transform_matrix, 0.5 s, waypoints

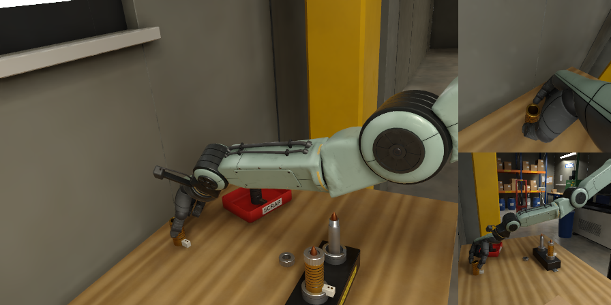R 894 -178 59, 42 19 -88, 42 -91 0, 30, tips 20 22 148, 20 90 150, 8 53 89, -13 48 79. Base. Camera 403 431 553, 44 -81 -39, -90 -43 -11
matrix: 0.803 0.419 0.424 0.894 0.372 -0.908 0.194 -0.178 0.466 0.002 -0.885 0.059; gripper: 0.030; thumb: 0.020 0.022 0.148; index: 0.020 0.090 0.150; middle: 0.008 0.053 0.089; ring: -0.013 0.048 0.079
base: 0.000 0.000 0.000

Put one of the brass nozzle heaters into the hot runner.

matrix: 0.798 0.431 0.421 0.894 0.383 -0.902 0.199 -0.178 0.466 0.002 -0.885 0.059; gripper: 0.008; thumb: 0.020 0.038 0.148; index: 0.021 0.074 0.150; middle: 0.008 0.053 0.090; ring: -0.013 0.049 0.079
